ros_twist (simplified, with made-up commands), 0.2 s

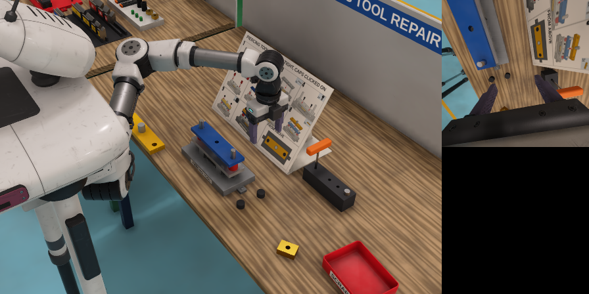R 721 -4 191, 1 0 -100, 100 0 1, 78. Base. Camera -26 -871 1140, 42 62 -66, 82 -57 -1

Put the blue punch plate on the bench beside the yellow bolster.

twist: {linear: {x: -0.118, y: 0.198, z: 0.003}, angular: {x: 0.00, y: 0.00, z: 0.00}}
gripper: {position: 0.078}
cmd_vel: {linear: {x: 0.000, y: 0.000}, angular: {z: 0.00}}
